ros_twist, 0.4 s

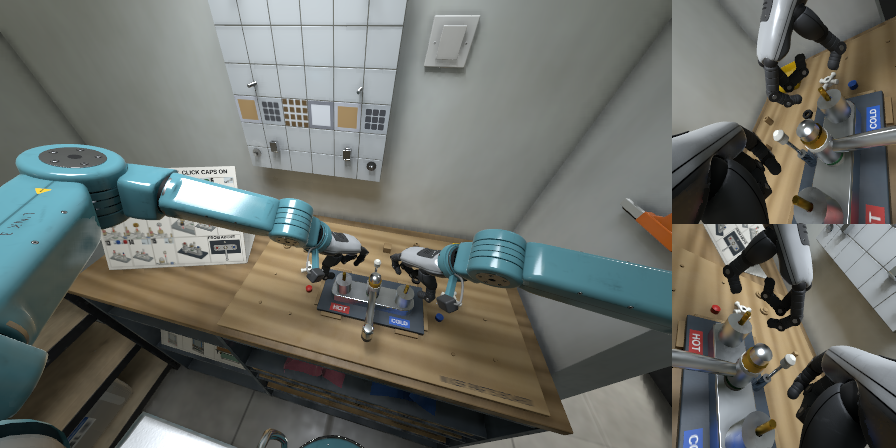R 469 -73 124, 0 0 -100, 70 71 0, 36, tips 15 12 112, 15 82 113, 6 43 74. L 469 80 125, 0 0 -100, -71 70 0, 36, tips 15 -12 112, 16 -82 113, 6 -43 74. Base. Camera 146 20 578, 72 18 -67, 24 -97 0

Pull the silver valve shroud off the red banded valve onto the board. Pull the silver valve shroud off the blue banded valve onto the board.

right_twist: {linear: {x: -0.001, y: -0.002, z: -0.095}, angular: {x: 0.00, y: 0.00, z: 0.00}}
right_gripper: {position: 0.036}
right_thumb: {thumb_x: 0.000, thumb_y: 0.000, thumb_z: 0.000}
right_index: {index_x: 0.000, index_y: 0.000, index_z: 0.000}
right_middle: {middle_x: 0.000, middle_y: 0.000, middle_z: 0.000}
left_twist: {linear: {x: 0.000, y: 0.000, z: -0.098}, angular: {x: 0.00, y: 0.00, z: -0.02}}
left_gripper: {position: 0.036}
left_thumb: {thumb_x: 0.000, thumb_y: 0.000, thumb_z: 0.000}
left_index: {index_x: 0.000, index_y: 0.000, index_z: 0.000}
left_middle: {middle_x: 0.000, middle_y: 0.000, middle_z: 0.000}
cmd_vel: {linear: {x: 0.000, y: 0.000}, angular: {z: 0.000}}
